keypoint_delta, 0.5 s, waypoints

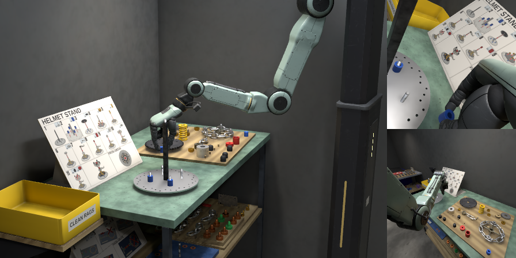R -124 661 2086, -5 100 -1, -96 -5 -26, 5, tips 19 38 149, 22 70 150, 9 54 76, -13 51 68. Camera 763, 0 27 96, 100 0 0

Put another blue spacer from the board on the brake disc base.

R503511421496499498506500501t502512497i501489496m500499500r500499500
